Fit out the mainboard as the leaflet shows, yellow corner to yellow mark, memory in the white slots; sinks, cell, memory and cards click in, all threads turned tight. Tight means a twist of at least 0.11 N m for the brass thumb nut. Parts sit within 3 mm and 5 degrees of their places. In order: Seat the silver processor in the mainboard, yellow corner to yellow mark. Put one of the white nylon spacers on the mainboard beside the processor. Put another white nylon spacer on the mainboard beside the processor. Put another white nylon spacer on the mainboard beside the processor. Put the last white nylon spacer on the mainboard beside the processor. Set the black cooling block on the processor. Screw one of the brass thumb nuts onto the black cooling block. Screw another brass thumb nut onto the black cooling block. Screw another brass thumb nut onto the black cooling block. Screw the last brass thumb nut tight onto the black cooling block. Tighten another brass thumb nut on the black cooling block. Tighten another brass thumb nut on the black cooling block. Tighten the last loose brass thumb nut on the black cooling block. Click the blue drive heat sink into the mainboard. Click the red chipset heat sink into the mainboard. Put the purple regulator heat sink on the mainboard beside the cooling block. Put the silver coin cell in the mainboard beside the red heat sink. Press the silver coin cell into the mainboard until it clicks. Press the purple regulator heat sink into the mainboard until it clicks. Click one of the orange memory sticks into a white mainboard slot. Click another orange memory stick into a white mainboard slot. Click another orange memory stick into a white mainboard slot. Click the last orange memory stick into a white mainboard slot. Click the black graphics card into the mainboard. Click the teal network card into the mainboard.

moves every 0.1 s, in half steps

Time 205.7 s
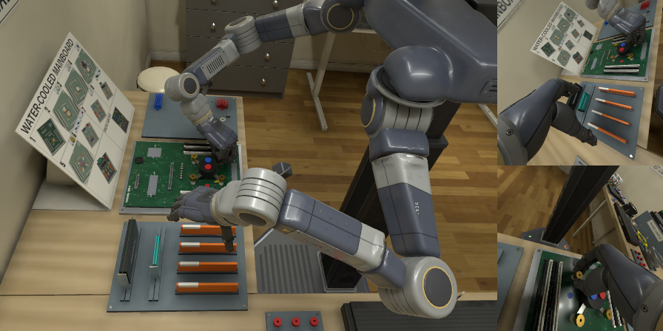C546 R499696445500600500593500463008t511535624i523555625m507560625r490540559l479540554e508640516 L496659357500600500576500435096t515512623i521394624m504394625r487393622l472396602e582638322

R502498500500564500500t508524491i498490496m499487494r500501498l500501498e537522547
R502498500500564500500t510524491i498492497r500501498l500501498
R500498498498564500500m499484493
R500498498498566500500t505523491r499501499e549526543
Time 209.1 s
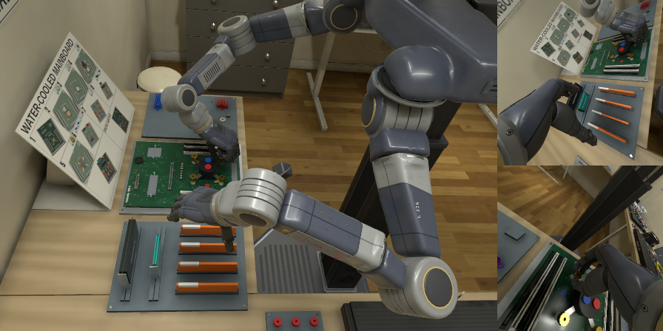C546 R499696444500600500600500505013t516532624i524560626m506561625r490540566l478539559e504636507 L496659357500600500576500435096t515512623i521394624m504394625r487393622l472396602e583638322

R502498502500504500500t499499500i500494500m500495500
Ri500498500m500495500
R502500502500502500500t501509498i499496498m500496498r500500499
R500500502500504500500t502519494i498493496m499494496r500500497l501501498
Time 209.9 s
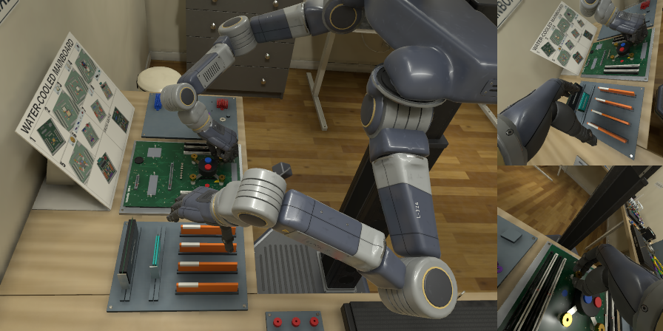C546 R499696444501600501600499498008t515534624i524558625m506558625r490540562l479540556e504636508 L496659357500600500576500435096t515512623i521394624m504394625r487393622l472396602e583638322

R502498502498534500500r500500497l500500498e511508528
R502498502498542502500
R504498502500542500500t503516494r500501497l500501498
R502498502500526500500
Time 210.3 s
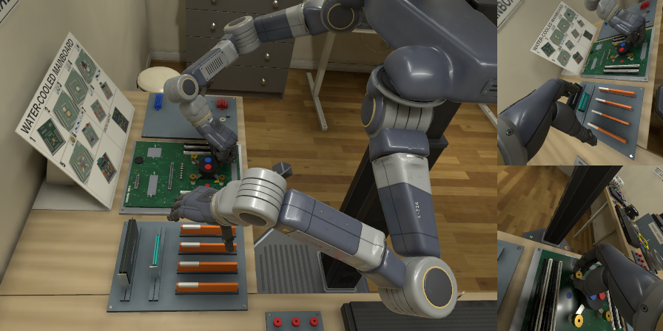C546 R499696444501600500595499469008t512534624i524556625m506558625r490541559l479541553e508639515 L496659357500600500576500435096t515512623i521394624m504394625r487393622l472396602e582638322

Rt505516495r500501498l500501498
Rt506517494m500491496r500501498l500501498
Rt507519493i497491497
Rt507522492i497490496m499489495r499501499
Ri497489496r499501499
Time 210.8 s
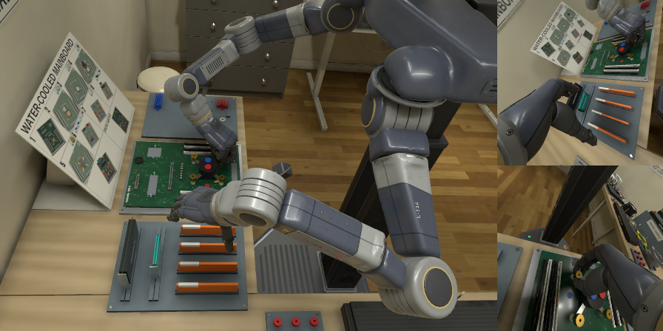C546 R499696444500600500595500468007t513535624i524556625m506558625r490542556l478542551e508640515 L496659357500600500576500435096t515512623i521394624m504394625r487393622l472396602e582638322

R502498500500504500500t508522492
R502498500500520500500
R502498502500534500500
R504498502498526500500e513506522
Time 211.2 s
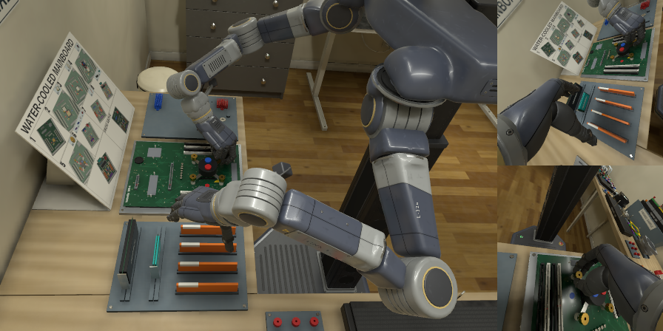C546 R499696445501600500589500454007t511535624i524556625m505558625r490543556l478542551e511641518 L496659357500600500576500435096t515512623i521394624m504394625r487393622l472396602e582638322

R502498500
Rt511523491
hold
hold
R502498500500528500500
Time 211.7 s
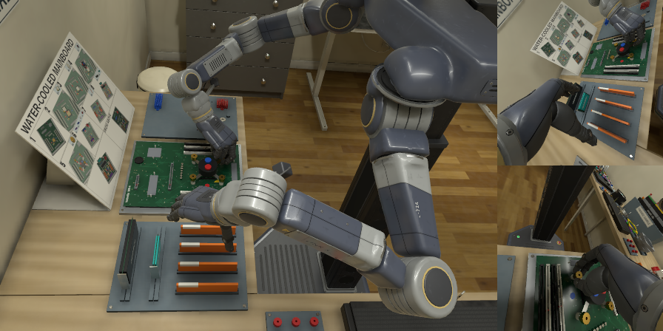C546 R499696445501600500587499450007t511535624i524555625m505558625r490543556l478542551e511641520 L496659357500600500576500435096t515512623i521394624m504394625r487393622l472396602e582638322

R502498500500554500500t512523491
R502498500500564502500
R502498502500564502500e549524543
R502498502500564500500
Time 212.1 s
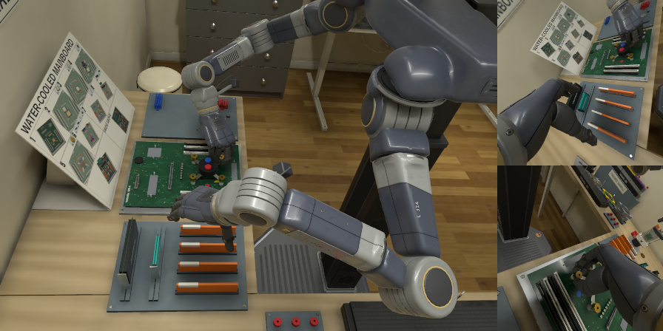C546 R499696445500600500555500416007t512535624i524555625m505559625r490543556l478542551e521647528 L496659357500600500576500435096t515512623i521394624m504394625r487393622l472396602e582638322

R502500500500560500500t513523491i497489495m500488494
R502498500500536500500
R496498500500514502500t502521492m500484493
Rt494515493i498492497m501487494
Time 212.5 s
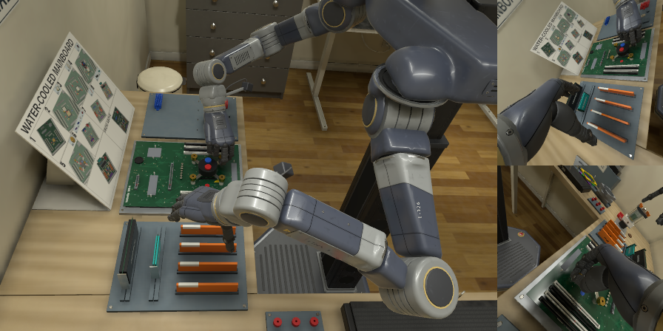C546 R500696444501600500534500406000t525543622i523553624m505557625r490543556l478542551e528650532 L496659357500600500576500435096t515512623i521394624m504394625r487393622l472396602e582638322

R494500504500500502500
Ri498490497
Rt494514494
Rt493508497i500495498m499493496r500499502l500499501
Rt491496501i501505500m499501499r500498506l501497503
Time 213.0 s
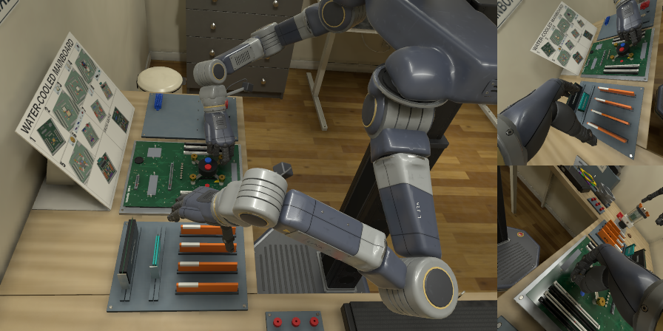C546 R500696444501600499534499406000t525542622i523553625m507557625r490542556l478542551e528650533 L496659357500600500576500435096t515512623i521394624m504394625r487393622l472396602e582638322

Rt490488502i501511500m500507500l501498507
Rt490487502i501510501m499507500l501499506
Rt489487502i500507501r500500502
Rr500500502l500500502
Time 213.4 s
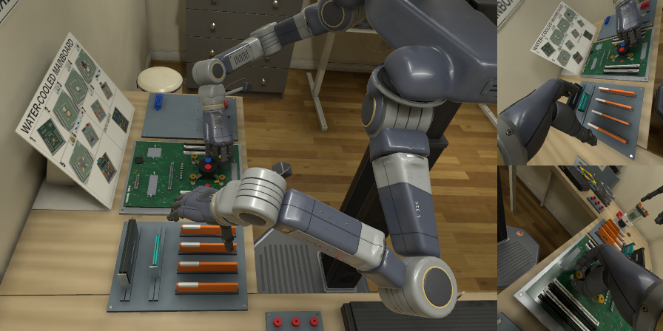C546 R499696445500600500534500406020t515529624i524564625m506565625r490541562l479539558e528650533 L496659357500600500576500435096t515512623i521394624m504394625r487393622l472396602e582638322

Rt499499500r500500502
Rt502502500m500499500r500500502
Rr500500502
R502498502
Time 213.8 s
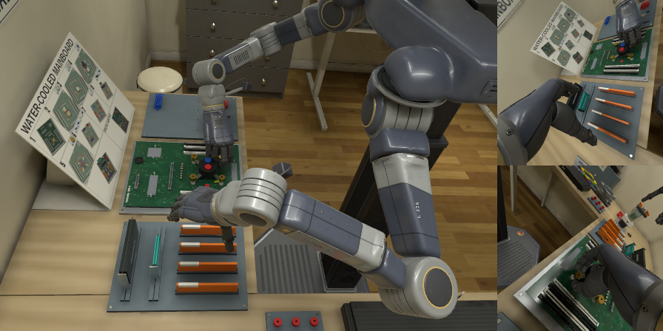C546 R499696445500600500534500406021t515528624i523564625m506564625r490540565l478539559e528650533 L496659357500600500576500435096t515512623i521394624m504394625r487393622l472396602e582638322

R502488502
R500474500
R498460500e482480505
R494454500500504500500
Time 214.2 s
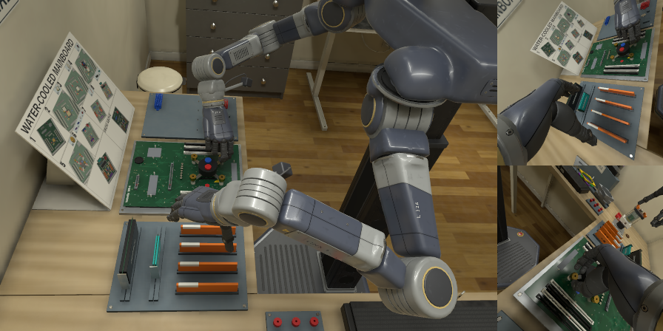C546 R499691444500600500534500406021t515529624i523564625m506564625r490540566l478539559e526648533 L496659357500600500576500435096t515512623i521394624m504394625r487393622l472396602e582638322

R478464501500522500500
R460478499500540500500
R446490500500552500500
R440496498500558500500e504504500
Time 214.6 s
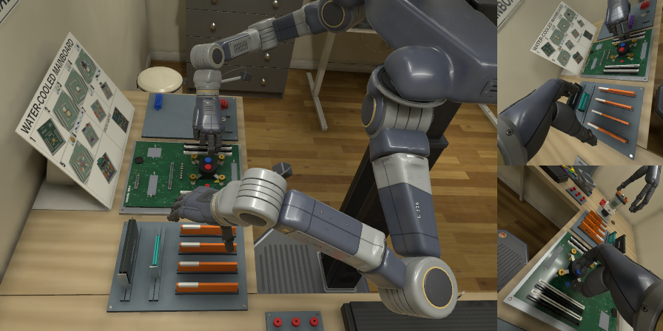C546 R491686444500600500509500400020t515529624i523564625m506564625r490540566l478539559e526647534 L496659357500600500576500435096t515512623i521394624m504394625r487393622l472396602e582638322

R444504498500556500500e502504498
R454512497498548500500e504508496
R472524499498528502500e508512494
R488532500500510502500e510514492
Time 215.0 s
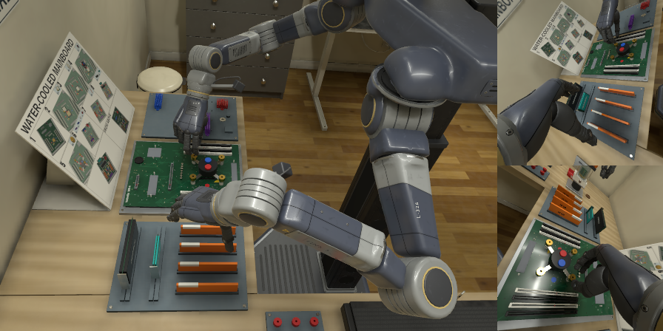C546 R480688443500600500475500403020t515529624i523564625m506564625r490540566l478539559e527649533 L496659357500600500576500435096t515512623i521394624m504394625r487393622l472396602e582638322

R498534502
R502532502
R502524502
R502514502
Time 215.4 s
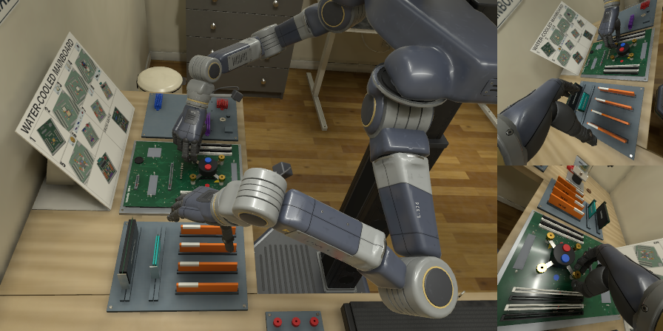C546 R480695443500600500474500403020t515529624i523564625m506564625r490540566l478539559e529651532 L496659357500600500576500435096t515512623i521394624m504394625r487393622l472396602e582638322

R502506500
hold
hold
R502498502
hold
hold
R502498502
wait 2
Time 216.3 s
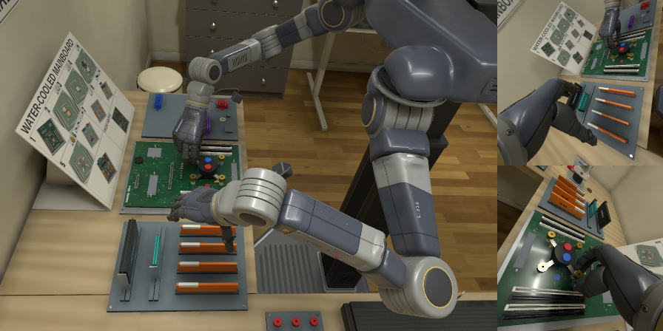C546 R480696443500600500474500403020t515529624i523564625m506564625r490540566l478539559e529652532 L496659357500600500576500435096t515512623i521394624m504394625r487393622l472396602e582638322

R500498502t500505500i500495500m500496500
hold
R502498502500502500500t500505500i500494500m500496500
Rt500505500i500500499m500495500
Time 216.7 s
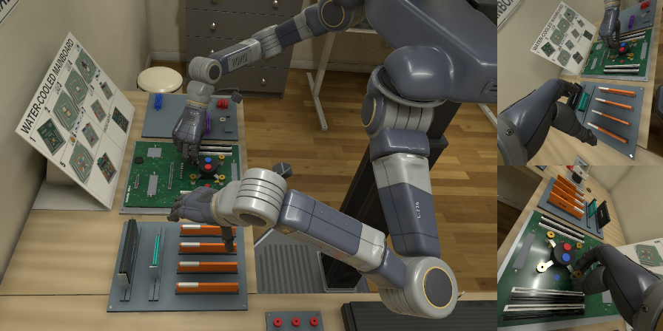C546 R480696443500600500473500404012t515534625i524561626m506561625r490540566l478539559e529652532 L496659357500600500576500435096t515512623i521394624m504394625r487393622l472396602e582638322

R502500504500502500500t500505500m501500500
R502500504500504500500t501505498i499494498m500498498
R502500502500504500500t501513495i498489497m499493496r500500498l501500498
R502498502500504500500t502515494i498487497m499490496r500500497
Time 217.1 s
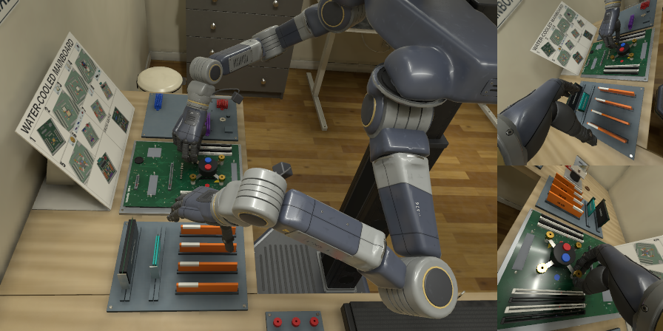C546 R480696443500600500471500404010t514536624i524561625m506560625r490540564l479539558e530652532 L496659357500600500576500435096t515512623i521394624m504394625r487393622l472396602e582638322

R502498502t502516494l501500497
R502498502500506500500t503517494r500500497
R502498502500530500500t503519493i498487496m500491496r500500497l501500498
R502498502500552500500l500500498
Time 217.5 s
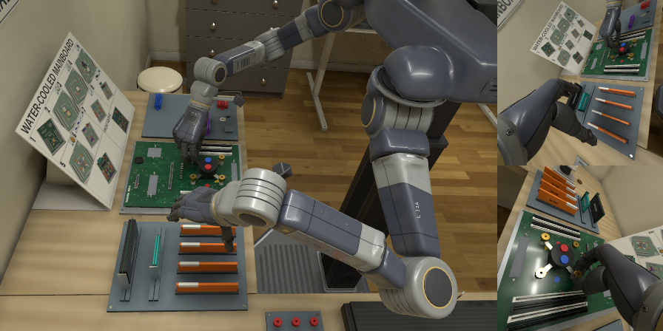C546 R480696443501600500456500410009t515536624i525560626m507559625r490540561l479539555e532654532 L496659357500600500576500435096t515512623i521394624m504394625r487393622l472396602e582638322

R502498502500562500500t503520492r500501497l500500498
R502498502500564502500i497488495m499490495l500500498
R502498502500564502500
R502498502500564500500t503521491i497487495r500501498l500501498e525536457
